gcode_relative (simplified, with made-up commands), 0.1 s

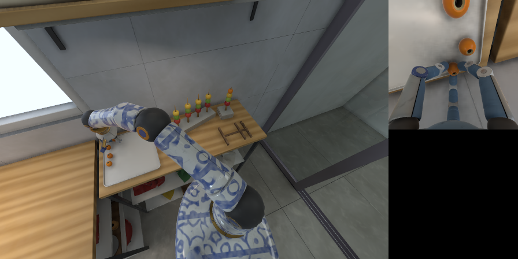R 474 544 30, 27 17 -95, 46 84 28, 22, tips 0 -19 148, 16 10 148, -16 10 148. Base. Camera 12 144 698, 58 -6 -81, -10 -99 0

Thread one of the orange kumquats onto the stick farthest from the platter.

G91 G1 X0.0 Y0.0 Z0.0 A0.0 B0.0 C0.0 S4.8
M100 (thumb) 0.0 1.5 -1.0
M100 (index) -1.8 -1.2 -1.2
M100 (middle) 2.2 -1.1 -1.2
